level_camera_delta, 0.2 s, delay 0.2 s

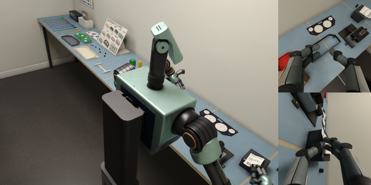R 690 1016 764, 0 21 98, 16 -97 21, 0, tips 0 -5 144, 12 5 146, -12 6 146. L 333 825 1212, 61 79 -4, -6 0 -100, 24, tips 0 21 146, 12 -20 146, -12 -19 146. Base. Camera 1924, 4 58 81, 100 -6 0

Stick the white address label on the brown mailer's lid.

R486435495500500500500t500517490i500485492m500484492 L499499499500500500501t500500500i500500500m500500500 B500500500
